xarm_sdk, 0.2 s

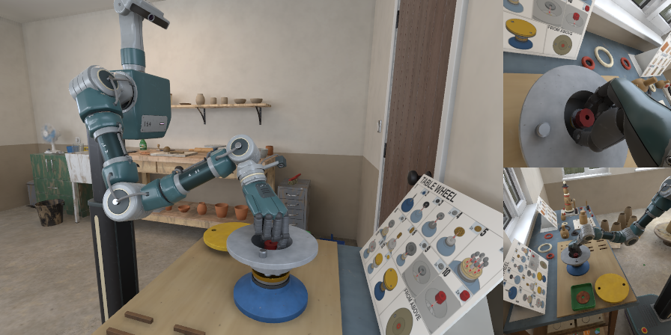R 589 -223 138, -1 -1 -100, 75 -66 0, 24, tips 16 20 124, 16 74 126, 6 43 69, -10 41 61, -22 40 55. Base. Camera 701 -738 400, -29 94 -17, 95 30 1
arm.set_servo_cartesian([588.9, -223.3, 138.2, -179.7, 0.9, 48.7])
arm.set_gripper_position(210)
arm.move_thumb(15.5, 19.9, 124.3)
arm.move_index(15.5, 73.9, 125.8)
arm.move_middle(6.3, 43.5, 68.9)
arm.move_ring(-9.9, 41.1, 60.5)
arm.move_little(-21.8, 39.7, 55.2)
base.move(0.0, 0.0, 0.0)

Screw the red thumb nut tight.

arm.set_servo_cartesian([589.1, -223.7, 138.5, -179.3, 0.2, 75.2])
arm.set_gripper_position(211)
arm.move_thumb(15.3, 19.8, 124.3)
arm.move_index(14.7, 73.4, 125.8)
arm.move_middle(6.3, 43.5, 73.6)
arm.move_ring(-9.9, 41.5, 63.5)
arm.move_little(-20.8, 38.7, 59.2)
base.move(0.0, 0.1, 0.0)
